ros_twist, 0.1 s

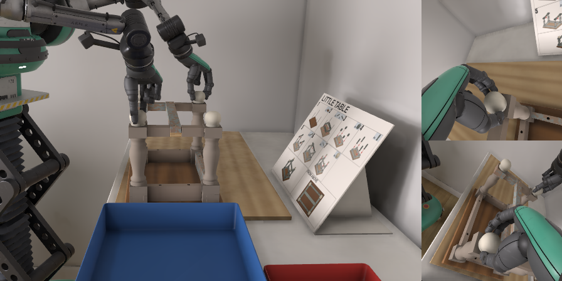R 470 -110 248, -1 -1 -100, -24 97 -1, 32, tips 15 23 124, 24 69 125, 6 71 126, -10 40 60, -21 40 54. L 525 227 248, 0 -1 -100, -50 -87 1, 32, tips 16 -22 124, 23 -69 125, 6 -69 125, -10 -40 60, -21 -40 54. Base. Camera 855 -971 459, -22 94 -27, 97 24 4

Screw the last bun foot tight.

right_twist: {linear: {x: 0.011, y: 0.016, z: 0.000}, angular: {x: 0.11, y: -0.03, z: -1.74}}
right_gripper: {position: 0.017}
right_thumb: {thumb_x: 0.000, thumb_y: 0.000, thumb_z: 0.000}
right_index: {index_x: 0.000, index_y: 0.000, index_z: 0.000}
right_middle: {middle_x: 0.000, middle_y: 0.000, middle_z: 0.000}
right_ring: {ring_x: 0.001, ring_y: 0.008, ring_z: -0.026}
right_little: {little_x: -0.003, little_y: 0.010, little_z: -0.007}
left_twist: {linear: {x: 0.006, y: 0.001, z: 0.000}, angular: {x: -0.04, y: -0.09, z: -1.69}}
left_gripper: {position: 0.018}
left_thumb: {thumb_x: 0.000, thumb_y: 0.000, thumb_z: 0.000}
left_index: {index_x: 0.000, index_y: 0.000, index_z: 0.000}
left_middle: {middle_x: 0.000, middle_y: 0.000, middle_z: 0.000}
left_ring: {ring_x: 0.000, ring_y: 0.000, ring_z: 0.000}
left_little: {little_x: 0.000, little_y: 0.000, little_z: 0.000}
cmd_vel: {linear: {x: 0.000, y: 0.000}, angular: {z: 0.00}}
